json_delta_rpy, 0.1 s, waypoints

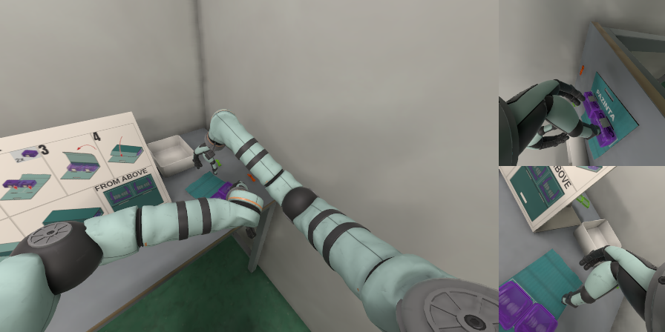R 651 -130 82, -13 -9 -99, 81 57 -16, 61, tips 13 3 105, 18 76 105, 4 76 105. L 533 -170 48, 53 36 -77, -61 79 -5, 52, tips 13 -7 105, 17 -71 105, 3 -72 105. Base. Head -25 31. Camera 187 -39 521, 65 -36 -67, -41 -91 9

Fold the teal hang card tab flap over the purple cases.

{"right": {"position": {"x": -7.5, "y": 16.0, "z": -14.9}, "rotation": {"roll": 0.1, "pitch": 0.2, "yaw": 1.7}, "grip": 0.76, "thumb": {"thumb_x": 0.1, "thumb_y": -0.3, "thumb_z": 0.0}, "index": {"index_x": 0.0, "index_y": 0.2, "index_z": 0.0}, "middle": {"middle_x": 0.0, "middle_y": -1.0, "middle_z": 0.0}}, "left": {"position": {"x": 1.8, "y": -10.0, "z": -4.9}, "rotation": {"roll": 3.2, "pitch": -4.1, "yaw": -8.0}, "thumb": {"thumb_x": 0.1, "thumb_y": -0.1, "thumb_z": 0.0}, "index": {"index_x": -0.1, "index_y": 0.5, "index_z": 0.0}, "middle": {"middle_x": 0.0, "middle_y": 0.2, "middle_z": 0.0}}, "base": {"forward": -0.4, "left": 0.0, "turn_left": 0.0}, "head": {"pan": 0.1, "tilt": 0.0}}
